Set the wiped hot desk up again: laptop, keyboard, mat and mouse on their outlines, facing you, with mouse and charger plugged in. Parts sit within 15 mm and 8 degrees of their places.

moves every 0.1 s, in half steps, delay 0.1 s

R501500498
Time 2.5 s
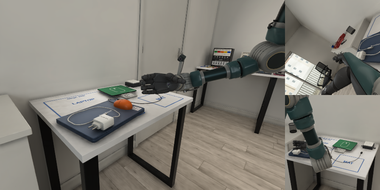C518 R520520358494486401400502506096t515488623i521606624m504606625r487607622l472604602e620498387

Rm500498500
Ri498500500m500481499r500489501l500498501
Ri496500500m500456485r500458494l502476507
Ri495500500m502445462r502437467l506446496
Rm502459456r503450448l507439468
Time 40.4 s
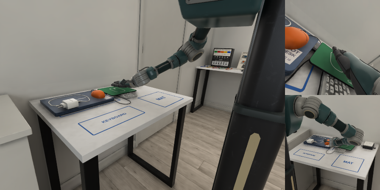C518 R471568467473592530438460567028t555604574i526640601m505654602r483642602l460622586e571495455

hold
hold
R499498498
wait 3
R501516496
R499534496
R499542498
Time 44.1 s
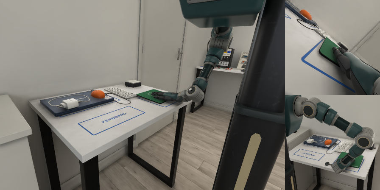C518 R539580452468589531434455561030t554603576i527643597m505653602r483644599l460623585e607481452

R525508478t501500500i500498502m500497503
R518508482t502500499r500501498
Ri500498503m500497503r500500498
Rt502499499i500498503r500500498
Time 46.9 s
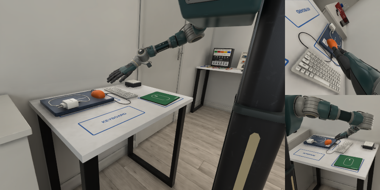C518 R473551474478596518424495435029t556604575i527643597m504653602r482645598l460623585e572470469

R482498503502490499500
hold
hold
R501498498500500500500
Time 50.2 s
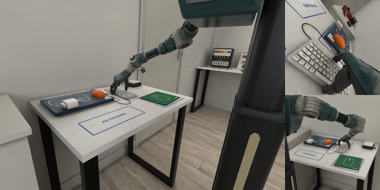C518 R468564476483598513431498428090t515494624i523600624m506599625r490540566l478539560e558479465

R504498499t501538499i500482503m500484500r500500497
Rt502541498i499479503m500480500r500500497l501500497
R503498497r500500497
R503486497m500480499r500500497l501500497
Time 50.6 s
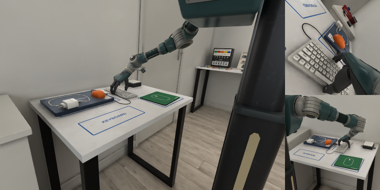C518 R468564476483598513431498428088t515498624i523601625m506601625r490540564l479539557e558479465

R502474499r500500497
R500464500r500500497l500500498
R499468498r500501497l500500498
R499478496
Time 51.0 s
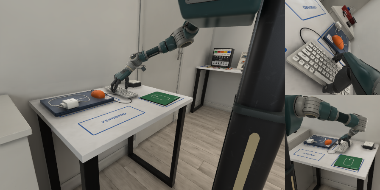C518 R469560476484598513431498428088t515497624i523600625m506600625r490540560l479539554e560476466

Rr500501498l500501498
hold
hold
R507492483498506501500r499501499l500501499
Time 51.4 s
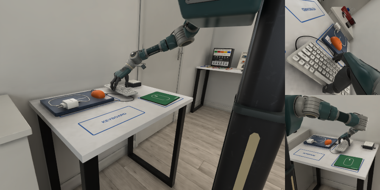C518 R468558476484598513431498428088t515497624i523600625m506600625r490541557l479540552e560475466

R516488467494512505500
R530484446490520512500
R541482431484526520500r500502499l500501499
R550478415479530527500
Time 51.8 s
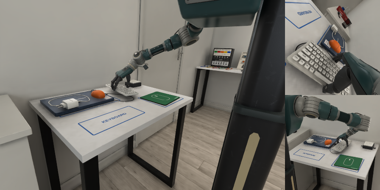C518 R472557469480597510424491435088t515497624i523600625m507600625r490542557l478541551e567474467

R552474409479534529500
R551474405481540528500
R543478402482544524500
R536482400484548518500e538492492
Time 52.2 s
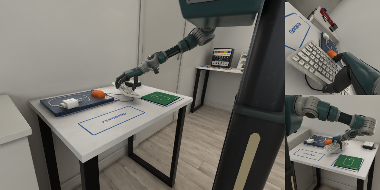C518 R483552448461592505414466463088t515497624i523600625m507600625r490543556l478542551e589471465

R525482401486550513500e516504494
R518488403487554502500e493522494
R511494405489554495500e472544490
R502500407492552485500e448562487
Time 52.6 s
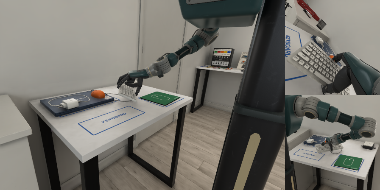C518 R487550429461591511408461499088t515497624i523600625m507600625r490543556l478542551e589475463

R496504409494548477500e428578477
R489510409496546472500e408590465
R482512411496544470500e394596448
R476514412498542470500e386596433
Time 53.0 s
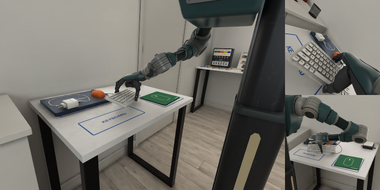C518 R486552411483597516407479530088t515497624i523600625m507600625r490543556l478542551e571493457

R473516415498542470500e387590417
R474516417500542473500e399580406
R476516424500542479500e414566404
R481518438500532485500
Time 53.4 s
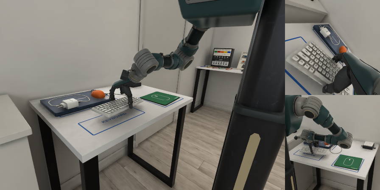C518 R482556395506598516417496556088t515497624i523600625m507600625r490543556l478542551e551509439

R484522454500522492500
R488528469499512496500
R489532480
R491528489
